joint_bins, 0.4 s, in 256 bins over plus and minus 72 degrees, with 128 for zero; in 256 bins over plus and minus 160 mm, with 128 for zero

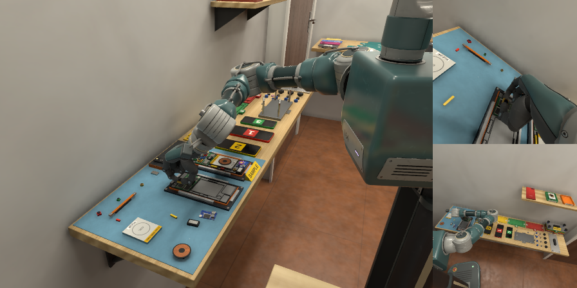R joints 72 40 -88 121 37 -97 101, 494 -89 826, 0 -1 -100, 92 -39 0, 2, tips 18 34 106, 18 59 108, 6 44 65, -10 41 58, -21 40 52. Torso joints 620. Base. Camera 332 595 1325, 8 -87 -48, -100 -9 0

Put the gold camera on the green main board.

127 128 127 127 127 128 128 1 128 128 128 128 128 128 128 129 127 128 129 127 128 129 127 128 128 128 128
